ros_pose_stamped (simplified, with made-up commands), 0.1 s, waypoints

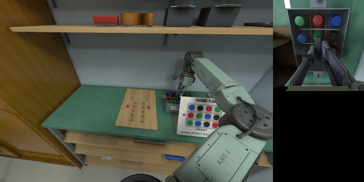R 788 -239 116, 0 0 -100, 100 -1 0, 15. Base. Camera 243 9 527, 80 9 -60, 11 -99 0
pose: {position: {x: 0.7877, y: -0.2388, z: 0.1163}, orientation: {x: -0.712, y: -0.702, z: 0.000, w: 0.002}}
gripper: {position: 0.0155}
base: {forward: 0.0000, left: 0.0000, turn_left: 0.000}

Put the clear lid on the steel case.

pose: {position: {x: 0.7876, y: -0.2390, z: 0.1174}, orientation: {x: -0.712, y: -0.702, z: 0.001, w: 0.002}}
gripper: {position: 0.0236}
base: {forward: 0.0003, left: 0.0002, turn_left: 0.000}
